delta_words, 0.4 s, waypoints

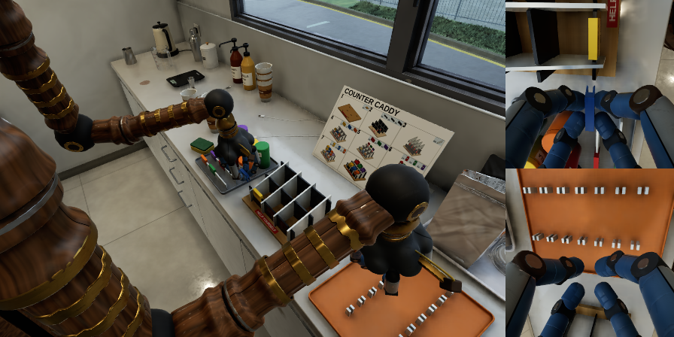R 232 585 334, 20 97 15, -96 16 23, 25, tips 0 -23 179, 22 0 178, 0 22 178, -23 0 178. L -90 662 753, 14 99 8, -21 11 -97, 17, tips 0 19 179, 18 0 178, 1 -17 178, -19 1 178. Base. Camera 1641, -6 65 76, 100 9 0

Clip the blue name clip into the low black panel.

R right 0 close 1t500500500i500500500m500501500r500500500 L right 66 up 14 near 101 tipleft 1 close 15t500497499i498503499m499503498r504499498 B500500500
